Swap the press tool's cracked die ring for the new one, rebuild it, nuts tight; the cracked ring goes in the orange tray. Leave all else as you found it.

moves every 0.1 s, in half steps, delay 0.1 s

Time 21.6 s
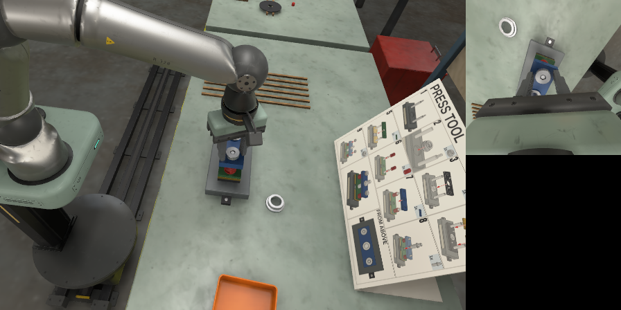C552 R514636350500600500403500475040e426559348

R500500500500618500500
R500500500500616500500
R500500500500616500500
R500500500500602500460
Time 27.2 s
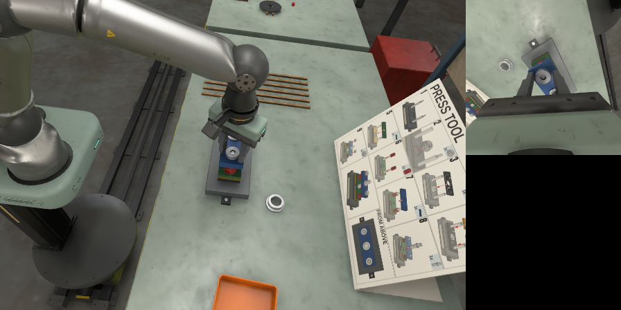C552 R514636350500600501420499560040e426558353

R500500500500518500500
R501500497499430498500
R499500498499390498500
R499500498500382500500
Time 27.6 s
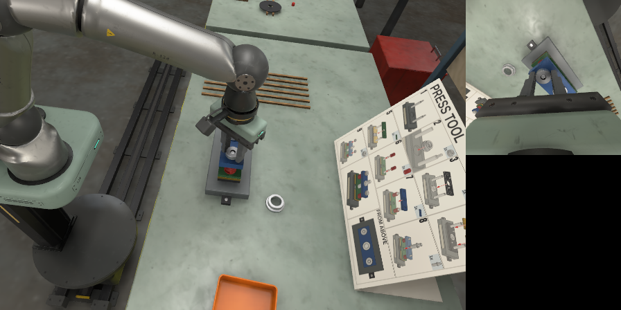C552 R514636350500600500416500555031e426558354

R499500498500382500500e499506475
R500500500500382500500
R500500500500382500500
R500500500499382498500e498506473
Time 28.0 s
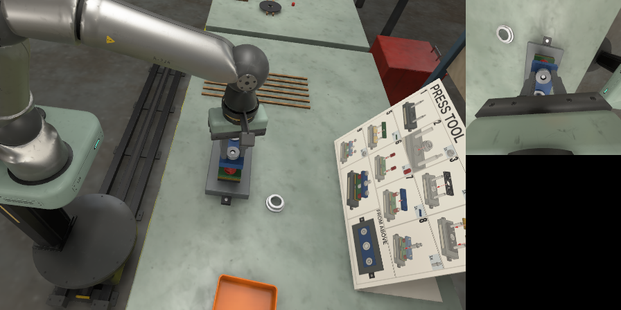C552 R514636350500600500405500468031e426559349

R500500500500382500500
R500500500500382500500
R500500500500382500500
R500500500500382500500e501512467
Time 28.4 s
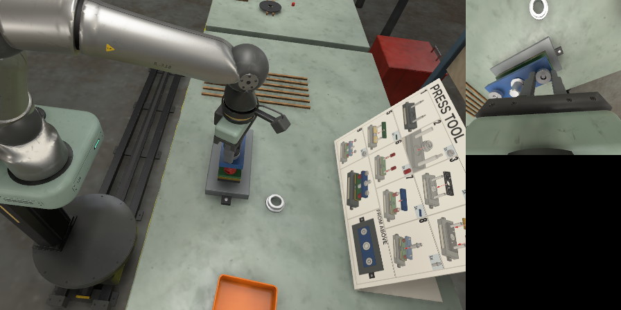C552 R514636350500600500466500406031e425561343

R500500500500382500500
R500500500500382500500
R500500500500382500500e502518464
R500500500500382500500
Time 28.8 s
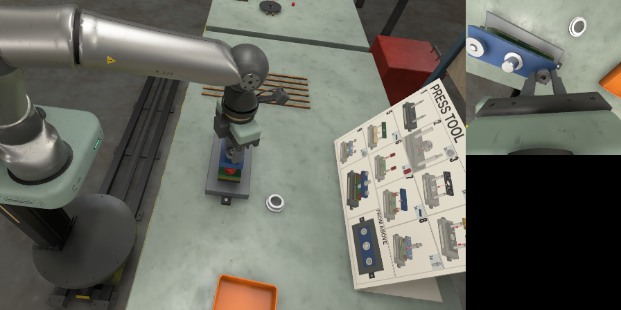C552 R514636350500600500562500421031e426565334

R500500500500382500500
R500500500500382500500e505526460
R500498500500382500500
R500496500502382499500
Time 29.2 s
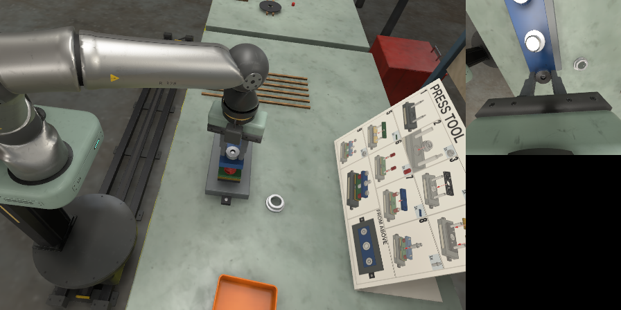C552 R514635350500600500599500488031e427568328

R500494500500382500500
R500494500500384500500e511534463
R500496500500384500500
R500500500500390500500
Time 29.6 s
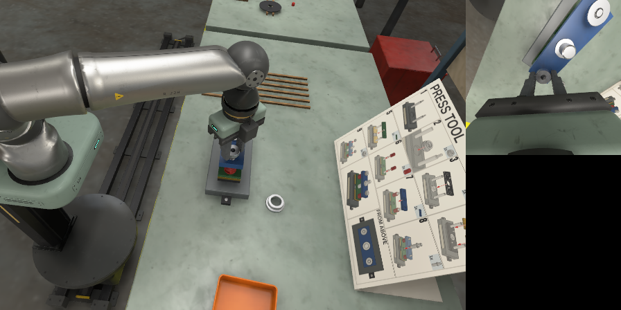C552 R514634350500600500563500578031e429577318

R500500500500432500500
R500500500500476500500
hold
hold
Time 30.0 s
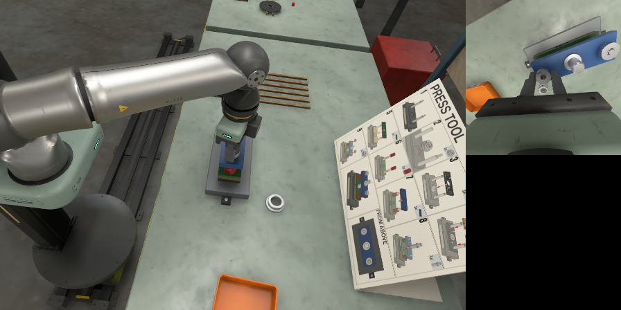C552 R514634350500600500536500593031e430579316

R499484498500514500500
R500470496500532500500e494486510
R499472491500564500500e491480517
R499484487500592500500e485472522
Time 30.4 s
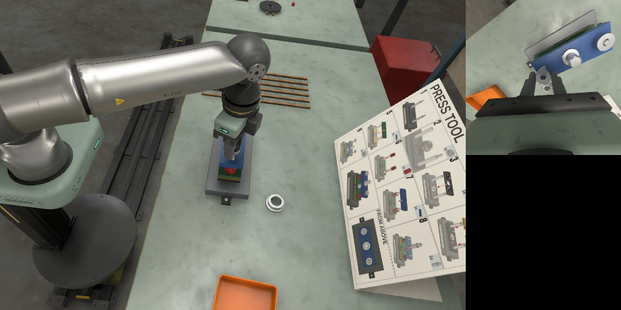C552 R514630349500600500560500580031e429576319

R497492479500604500500
R497502471500606500500
R498512464500608500500
R497520463500606500500e487484514
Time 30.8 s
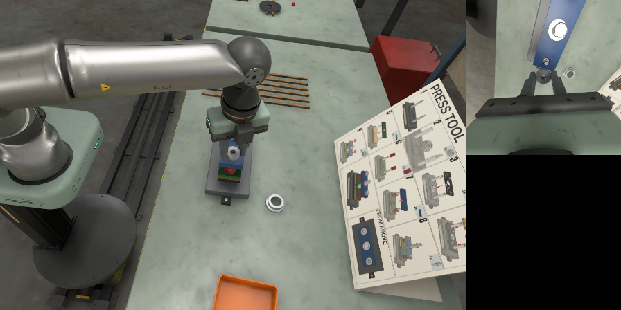C552 R514630344500600500597500522031e426571323

R496526461500606500500e490488511
R496528461500606500500e494488513
R498530464500606500500e495488515
R498534464500608500500e499490514
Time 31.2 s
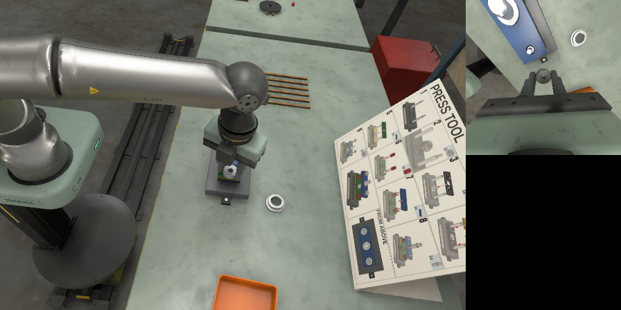C552 R513635336500600500583500444031e423568326

R497534467500608500500e501492513
R496534470500608500500
R498536469500606500500
R497538471500606500500
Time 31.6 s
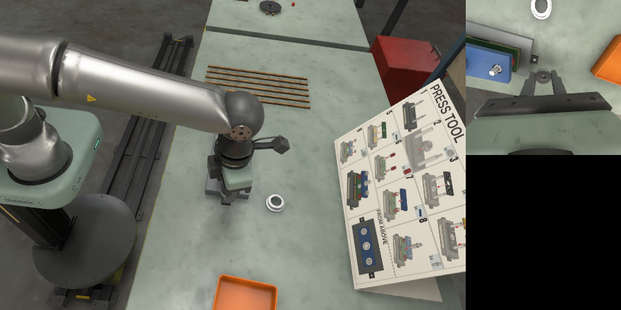C552 R512644328500600500506500400031e424566330

R497540474500606500500
R500540479500606500500e512502509
R499540487500608500500e512502509
R499542494500602500500e514502513
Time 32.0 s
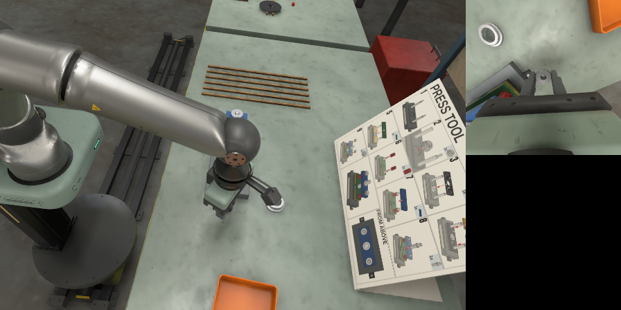C552 R512652323500600500439500421031e426566332

R499548498500572500500
R500552500500538500500
R500540500500516500500
R500522500
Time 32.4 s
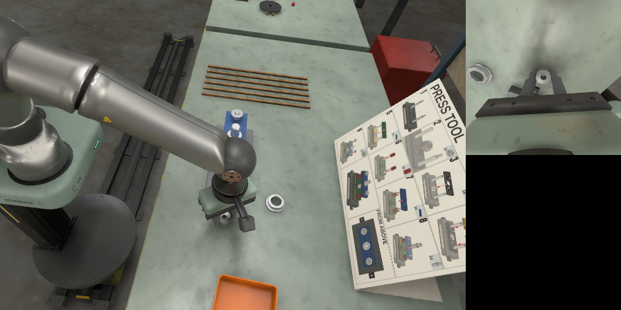C552 R512663323500600500410500457031e430567333

hold
hold
R500502500500500500517
hold
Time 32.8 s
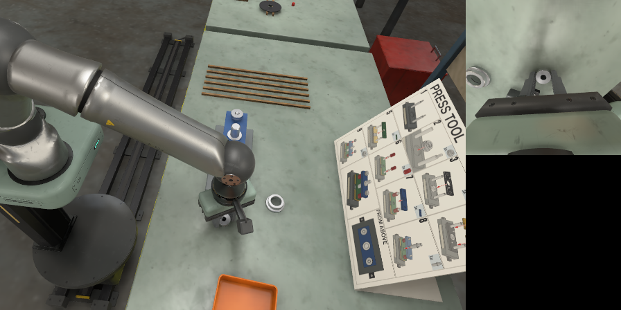C552 R512665323500600500409500458031e430568333

hold
hold
R500496500
R500476500
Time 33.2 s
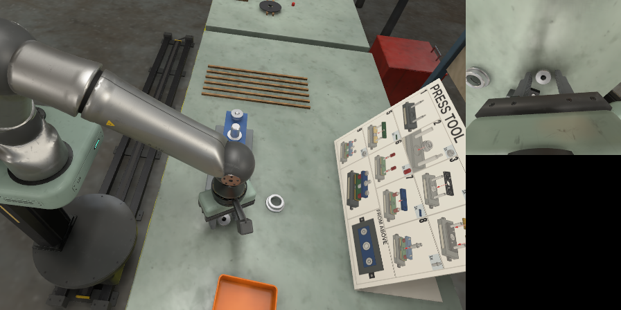C552 R512665323500600500409500458048e430568333

R499452503500504500500
R502426511500522500500
R503410521500542500500
R503406537500554500500
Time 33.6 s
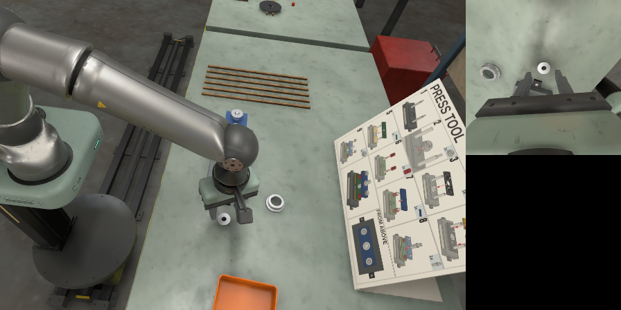C552 R512652324500600500405500469048e428565336

R504412551500558500500
R505422564500560500500e488482539
R507430575500562500500e492484537
R508444586501562502500
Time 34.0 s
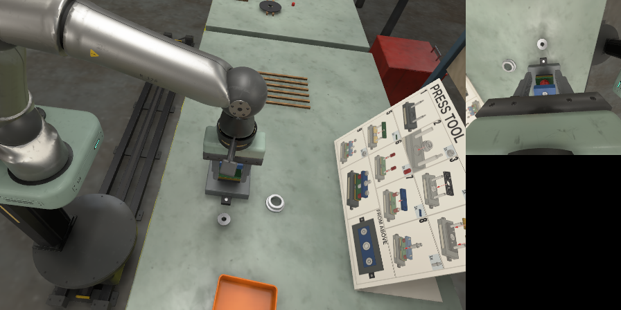C552 R513634336500600500401500513048e425560346

R509456594500560500500
R508468597500560500500
R508476602500562500500
R511492602500562500500
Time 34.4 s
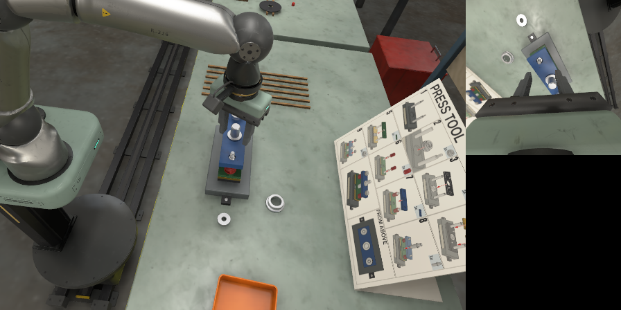C552 R515624357500600500417500556048e424557355

R508504602500560500500
R507522591500560500500
R506538578502558499500
R504552546502546499500
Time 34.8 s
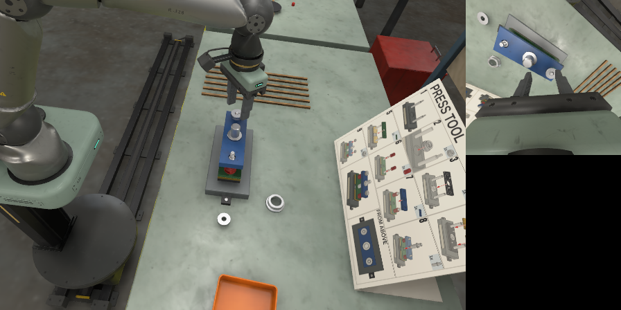C552 R517627378500600500451500587048e427558364

R500556516500532500500
R501540502500516500500e507504512
R500518500500504500460e502502511
R500504500500500500460
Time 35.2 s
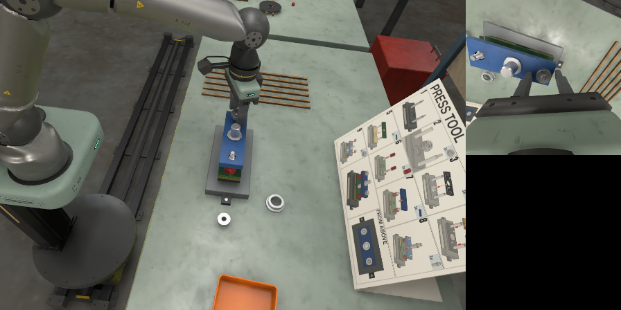C552 R517637382500600500470500595045e430559367

R500500500500500500469
hold
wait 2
R500500500500450500500
R500500500500400500500
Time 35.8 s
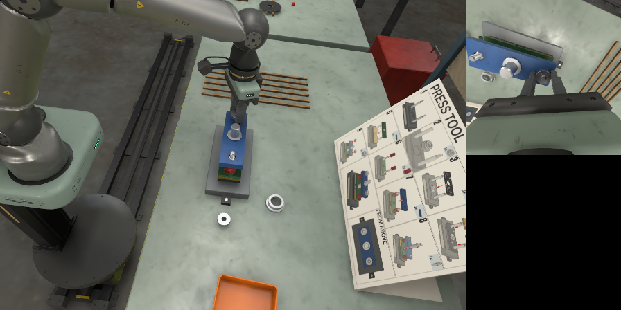C552 R517637383500600500465500594031e430559368

R500500500500382500500
R500500500500382500500
R500500500500382500500e504504475
R500500500500382500500
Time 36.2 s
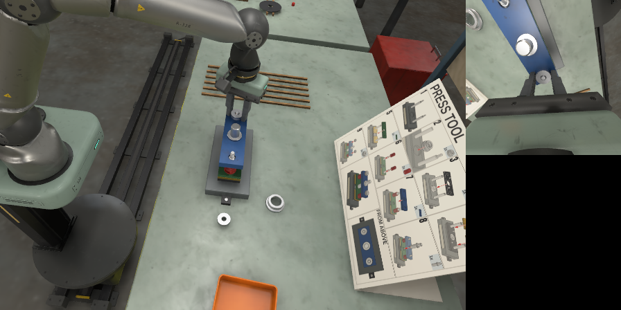C552 R517637382500600500405500532031e430559365

R500500500500382500500
R500500500500382500500
R500500500500382500500
R498500501500382500500e506508471
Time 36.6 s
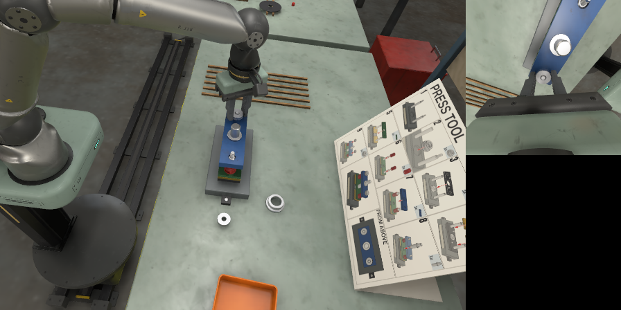C552 R517637382500600500422500437031e431561359

R498500501500382500500
R498500501501382502500
R498500501501382502500
R498500501500382500500e509514467
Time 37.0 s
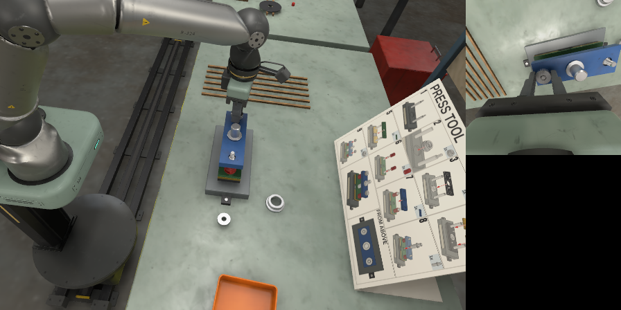C552 R517637383500600500490500401031e433562354

R497500499500382500500
R497502499500382500500
R499502498500384500500
R499502498500382500500e516522463
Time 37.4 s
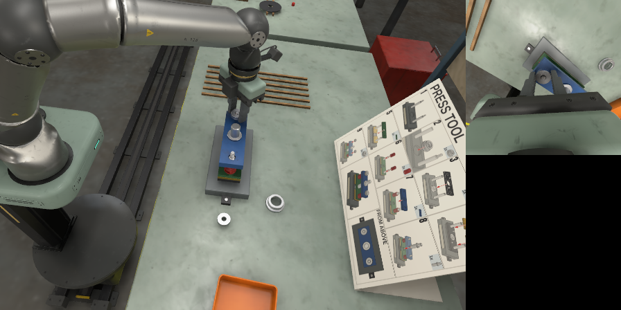C552 R517637383500600500572500430031e435565347

R499502498500382500500
R499502498500384500500
R499502498500382500500e517528465
R499502498500382500500
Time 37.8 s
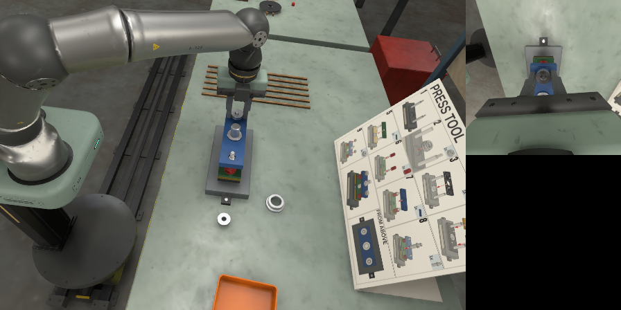C552 R517637383500600500599500512031e438570340

R499502498500382500500e519534466
R500502500500382500500
R500502500500382500500
R500502500500392500500e518534471
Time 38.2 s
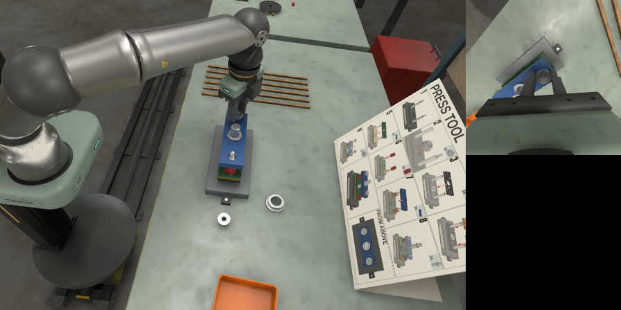C552 R517637383500600500552500586031e442577333

R500502500500432500500
hold
hold
R500502500500500500500
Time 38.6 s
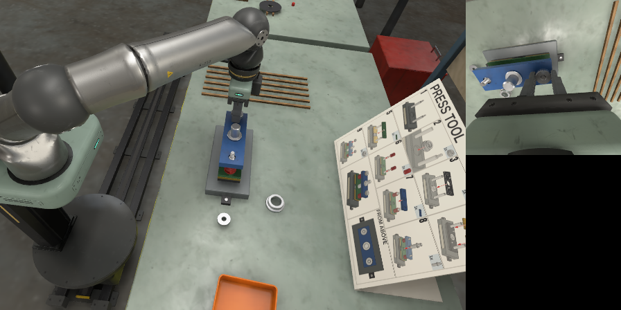C552 R517637383500600500513500599031e444582329

R500502500500508500510
R500502500500550500500
R500500500500594500500
R500498500500614500500e480468525
